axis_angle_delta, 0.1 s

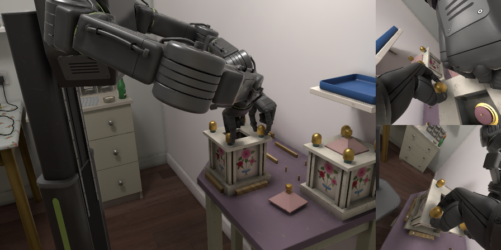R 396 -42 173, 0 -3 -100, -19 98 -3, 12, tips 12 23 104, 12 59 105, 5 36 57, -8 33 52, -18 33 47. L 485 9 173, -2 2 -100, -73 68 2, 12, tips 13 -24 104, 13 -59 105, 5 -37 58, -8 -33 52, -18 -33 47. Base. Camera 352 -877 555, -8 92 -37, 100 6 -6

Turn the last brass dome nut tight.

right position: -0.1 0.3 0.3; rotation: 0.08 0.03 1.00 18.1; gripper: 1.1; thumb: 0.0 0.0 0.0; index: 0.0 -0.1 0.0; middle: 0.0 0.0 0.0; ring: 0.0 0.0 0.0; little: 0.0 0.0 0.0
left position: 0.3 0.0 0.2; rotation: -0.05 -0.07 1.00 18.6; gripper: 1.1; thumb: 0.0 0.0 0.0; index: 0.0 0.2 -0.1; middle: 0.0 0.0 0.0; ring: 0.0 0.0 0.0; little: 0.0 0.0 0.0
base: 0.0 0.0 0.0
